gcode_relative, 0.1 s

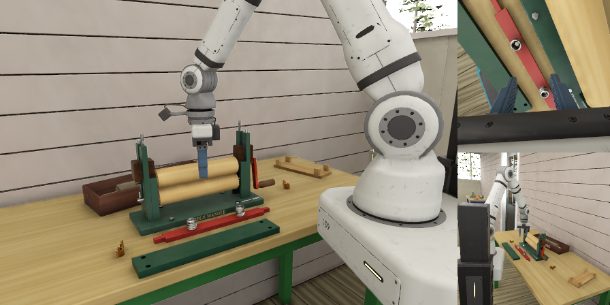R 395 -276 156, 0 0 -100, -4 -100 0, 46. Base. Camera 449 494 390, -15 -96 -24, -99 16 -2

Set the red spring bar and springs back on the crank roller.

G91 G1 X-6.4 Y1.6 Z-15.7 A0.0 B0.0 C4.2 S46.1
